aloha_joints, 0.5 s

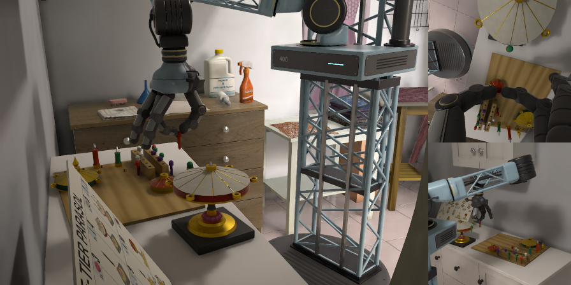R joints 47 77 80 112 -81 76 63, 664 50 996, 0 0 -100, 100 -1 0, 7, tips 0 -17 158, 30 106 170, 0 13 160, -30 105 171. Torso joints 635. Base. Camera 1204 899 1283, -58 -76 -30, -79 61 -2
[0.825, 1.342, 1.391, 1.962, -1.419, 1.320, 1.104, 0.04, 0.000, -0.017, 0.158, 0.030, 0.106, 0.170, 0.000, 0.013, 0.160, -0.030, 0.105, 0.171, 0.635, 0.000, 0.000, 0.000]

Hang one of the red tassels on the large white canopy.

[0.588, 1.325, 1.421, 1.851, -1.367, 1.360, 1.266, 0.00, 0.000, -0.015, 0.157, 0.030, 0.105, 0.171, 0.000, 0.009, 0.159, -0.030, 0.105, 0.171, 0.635, 0.000, 0.000, 0.000]
